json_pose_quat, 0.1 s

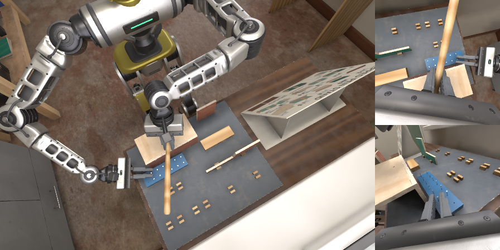R 471 -221 44, 37 83 -42, 91 -41 0, 12. L 453 -102 181, 38 -18 -91, -45 -89 -1, 12. Base. Camera 638 -88 806, -33 11 -94, 47 88 -6
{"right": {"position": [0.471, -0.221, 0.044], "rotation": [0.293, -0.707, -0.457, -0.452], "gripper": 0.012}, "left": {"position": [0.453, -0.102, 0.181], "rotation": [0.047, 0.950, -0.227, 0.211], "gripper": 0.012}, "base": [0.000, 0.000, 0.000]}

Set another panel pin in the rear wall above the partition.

{"right": {"position": [0.471, -0.220, 0.044], "gripper": 0.009}, "left": {"position": [0.452, -0.102, 0.182], "gripper": 0.000}}
